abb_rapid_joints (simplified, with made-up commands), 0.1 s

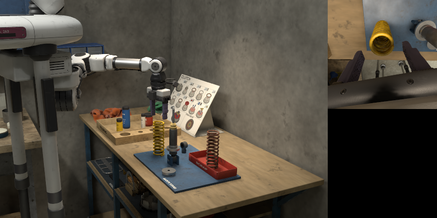R joints -55 101 85 115 78 90 -60, 682 -24 204, 1 0 -100, 1 -100 0, 73. Torso joints 686. Camera -361 -1325 675, 61 75 -26, 77 -64 0
MoveAbsJ [-55.5,101.1,84.7,114.9,78.4,89.7,-60.3], v10, fine, tool0;
g_MoveTo 72.6;
Set_torso [686.5];

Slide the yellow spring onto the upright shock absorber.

MoveAbsJ [-55.2,100.0,86.8,115.1,80.0,88.7,-60.4], v100, fine, tool0;
g_MoveTo 63.6;
